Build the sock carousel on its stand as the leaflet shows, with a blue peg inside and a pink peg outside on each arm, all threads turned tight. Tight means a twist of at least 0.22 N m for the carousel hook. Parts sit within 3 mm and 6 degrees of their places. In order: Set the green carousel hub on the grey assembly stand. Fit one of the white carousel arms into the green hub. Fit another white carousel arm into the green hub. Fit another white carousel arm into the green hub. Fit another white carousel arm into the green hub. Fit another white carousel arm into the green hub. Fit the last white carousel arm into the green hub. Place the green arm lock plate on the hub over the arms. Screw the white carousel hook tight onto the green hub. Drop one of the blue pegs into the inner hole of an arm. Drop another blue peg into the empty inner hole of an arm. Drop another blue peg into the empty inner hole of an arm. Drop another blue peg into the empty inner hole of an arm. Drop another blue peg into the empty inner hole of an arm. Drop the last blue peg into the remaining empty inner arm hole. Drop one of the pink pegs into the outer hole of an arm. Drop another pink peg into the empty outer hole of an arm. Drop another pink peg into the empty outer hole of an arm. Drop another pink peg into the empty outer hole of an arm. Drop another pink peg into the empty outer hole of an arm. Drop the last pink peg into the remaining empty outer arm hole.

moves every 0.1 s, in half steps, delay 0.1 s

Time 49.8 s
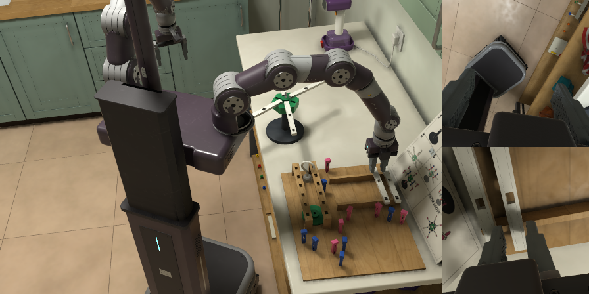C543 R612830560499600500400499494027e568719556 L434778673500600500596500528094e419668630

R498528498500500498500
R498514498
hold
hold
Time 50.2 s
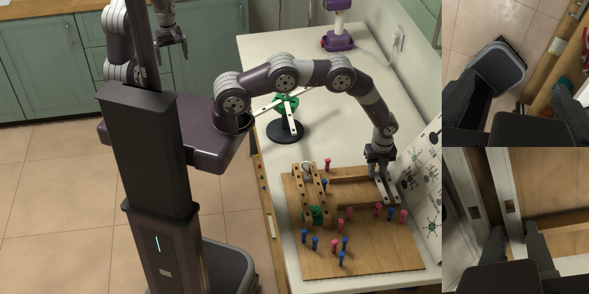C543 R612834560500600500400500494027e569722556 L434778673500600500596500528094e419668630

R498498500500500500473
R498498500
hold
hold
hold
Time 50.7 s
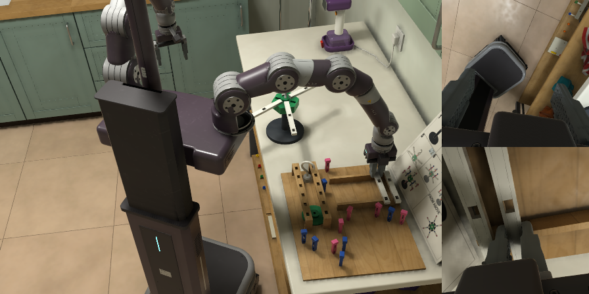C543 R612834560500600500400500494017e569722556 L434778673500600500596500528094e419668630

hold
R498478500
R496458500
R490438507500496500500
R479430521500490500500
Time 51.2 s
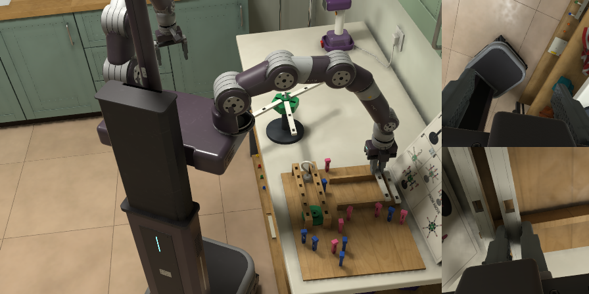C543 R611825561501600500400501492017e567715557 L434778673500600500596500528094e419668630

R457426548500478500500
R434430574500466502500
R419436590500460502500
R415442593500458502500
